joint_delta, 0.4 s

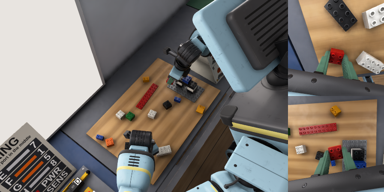R joints 110 25 -83 110 63 -89 72, 510 -53 846, 31 6 -95, 19 -98 0, 31. L joints 111 66 -101 125 -105 76 38, 398 302 753, -1 0 -100, -38 -92 0, 31. Torso joints 347. Base. Camera 154 535 1741, 37 -41 -83, -79 -61 -6

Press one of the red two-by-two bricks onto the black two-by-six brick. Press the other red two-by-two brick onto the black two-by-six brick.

R500585513669520428662470 L502500501501501502500470 T499 B500500500
